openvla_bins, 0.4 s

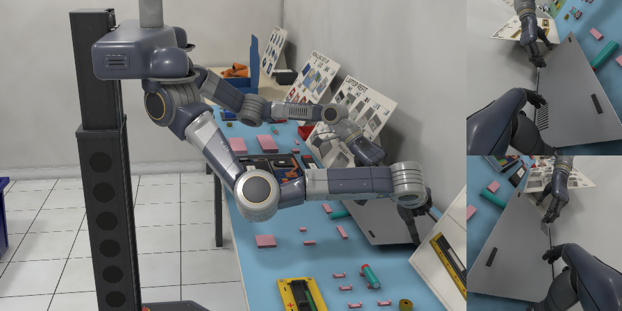R 435 169 1144, 37 83 42, 20 -51 83, 86, tips 15 -3 124, 24 97 125, 7 97 125, -10 40 66, -22 39 59. L 412 83 1370, 38 87 31, -38 -16 91, 86, tips 15 3 125, 23 -98 126, 6 -97 125, -10 -41 66, -21 -39 59. Base. Camera 620, 0 -93 -36

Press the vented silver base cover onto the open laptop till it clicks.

139 127 129 128 130 127 227 128 128 128 128 128 128 128 128 128 128 128 128 128 128 128 139 127 128 129 129 126 228 128 128 128 128 128 128 128 128 128 128 128 128 128 128 128 128 128 128
